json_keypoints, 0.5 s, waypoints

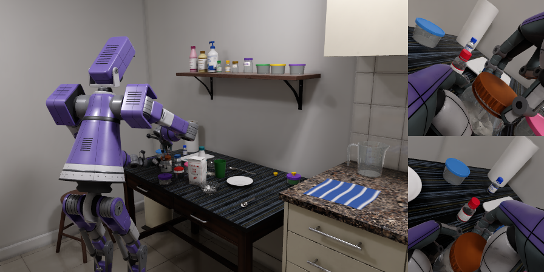R 560 -107 96, 0 1 -100, 100 -2 0, 58, tips 14 10 124, 24 83 125, 6 83 125, -10 42 56. L 559 -108 38, 16 -91 -39, -99 -17 0, 62, tips 15 -10 124, 24 -86 125, 6 -88 125, -10 -43 56. Base. Camera -1360 -812 710, 95 22 -23, 22 -97 -2
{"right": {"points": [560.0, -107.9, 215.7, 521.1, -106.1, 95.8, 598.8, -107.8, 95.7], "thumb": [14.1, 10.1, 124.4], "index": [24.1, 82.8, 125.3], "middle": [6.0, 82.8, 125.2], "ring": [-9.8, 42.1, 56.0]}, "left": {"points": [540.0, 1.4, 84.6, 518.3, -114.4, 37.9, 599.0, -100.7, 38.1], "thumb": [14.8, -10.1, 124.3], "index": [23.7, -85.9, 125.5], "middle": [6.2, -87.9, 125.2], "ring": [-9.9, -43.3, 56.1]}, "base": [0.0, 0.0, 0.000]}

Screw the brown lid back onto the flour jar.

{"right": {"points": [560.1, -106.4, 216.0, 531.1, -94.6, 96.0, 589.2, -118.8, 96.0], "thumb": [18.4, 48.7, 115.2], "index": [21.8, 61.3, 122.2], "middle": [5.8, 64.2, 121.0], "ring": [-9.7, 41.3, 56.5]}, "left": {"points": [539.6, 1.1, 84.5, 525.2, -113.6, 37.7, 591.6, -102.2, 37.9], "thumb": [18.4, -53.2, 113.3], "index": [21.7, -60.3, 122.2], "middle": [5.6, -64.1, 120.1], "ring": [-9.9, -42.8, 56.0]}, "base": [0.0, -0.1, 0.000]}
